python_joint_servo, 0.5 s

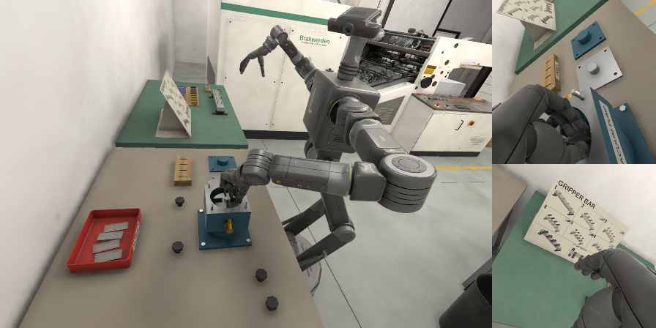R joints 122 91 -84 125 -89 91 -146, 331 -384 366, 0 0 -100, 100 0 0, 96, tips 15 -12 123, 21 106 124, 4 106 125, -13 107 122, -28 104 102. L joints 78 91 -89 109 119 -54 -62, 354 370 141, 7 -1 -100, -40 91 -4, 13, tips 15 -33 124, 24 -61 126, 6 -60 125, -10 -40 65, -21 -39 58. Torso joints 391. Base. Camera 373 945 641, -5 -84 -54, -99 -2 13
right.servo_j([2.128, 1.593, -1.468, 2.182, -1.561, 1.583, -2.553])
right.gripper.move(0.096)
right.move_thumb(0.015, -0.012, 0.123)
right.move_index(0.021, 0.106, 0.124)
right.move_middle(0.004, 0.106, 0.125)
right.move_ring(-0.013, 0.107, 0.122)
right.move_little(-0.028, 0.104, 0.102)
left.servo_j([1.366, 1.584, -1.559, 1.908, 2.077, -0.935, -1.081])
left.gripper.move(0.013)
left.move_thumb(0.015, -0.033, 0.124)
left.move_index(0.024, -0.061, 0.126)
left.move_middle(0.006, -0.060, 0.125)
left.move_ring(-0.010, -0.040, 0.065)
left.move_little(-0.021, -0.039, 0.058)
torso.move(0.391)
base.move(0.000, 0.000, 0.000)

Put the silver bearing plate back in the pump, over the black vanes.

left.servo_j([1.441, 1.581, -1.428, 2.071, 1.874, -0.968, -0.543])
left.gripper.move(0.032)
left.move_thumb(0.015, -0.021, 0.124)
left.move_index(0.024, -0.072, 0.125)
left.move_middle(0.006, -0.072, 0.125)
left.move_ring(-0.010, -0.040, 0.066)
left.move_little(-0.021, -0.039, 0.059)
